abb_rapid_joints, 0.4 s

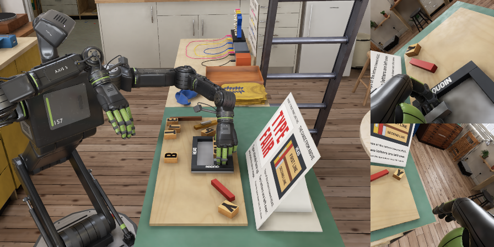R joints 119 14 -83 103 83 -97 88, 424 30 264, 0 0 -100, 100 0 0, 96, tips 15 -12 123, 21 106 124, 4 106 125, -13 107 122, -28 104 102. L joints 71 67 -69 83 102 -60 -33, 533 367 38, 0 -1 -100, -74 68 -1, 14, tips 17 -33 124, 24 -63 126, 6 -61 124, -10 -43 55, -22 -42 51. Torso joints 286. Base. Camera 1362 -490 828, -68 56 -47, 65 76 -3
T_ROB_R: MoveAbsJ [118.6,14.1,-82.8,102.8,83.2,-96.7,87.7], vmax, fine, tool0;
T_ROB_R: g_MoveTo 96.0;
T_ROB_R: Set_thumb [14.9,-12.1,123.1];
T_ROB_R: Set_index [21.1,105.7,124.2];
T_ROB_R: Set_middle [3.9,106.3,125.3];
T_ROB_R: Set_ring [-12.5,106.7,121.6];
T_ROB_R: Set_little [-28.1,104.4,102.2];
T_ROB_L: MoveAbsJ [70.7,66.7,-68.6,82.7,101.6,-60.1,-32.7], vmax, fine, tool0;
T_ROB_L: g_MoveTo 14.0;
T_ROB_L: Set_thumb [16.6,-33.2,124.0];
T_ROB_L: Set_index [24.1,-63.3,125.6];
T_ROB_L: Set_middle [6.3,-61.1,124.1];
T_ROB_L: Set_ring [-10.0,-43.4,55.5];
T_ROB_L: Set_little [-21.9,-41.8,50.9];
Set_torso [286.0];
Set_base [0.0,0.0,0.0];

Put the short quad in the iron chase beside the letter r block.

T_ROB_R: MoveAbsJ [118.6,14.1,-82.8,102.7,83.2,-96.7,87.7], vmax, fine, tool0;
T_ROB_R: Set_thumb [14.9,-12.0,123.1];
T_ROB_L: MoveAbsJ [72.5,65.0,-69.6,81.6,99.2,-63.3,-30.9], vmax, fine, tool0;
T_ROB_L: g_MoveTo 19.4;
T_ROB_L: Set_thumb [14.7,-29.3,123.8];
T_ROB_L: Set_middle [6.3,-65.2,125.0];
T_ROB_L: Set_ring [-10.2,-43.7,55.3];
T_ROB_L: Set_little [-21.5,-41.7,50.9];
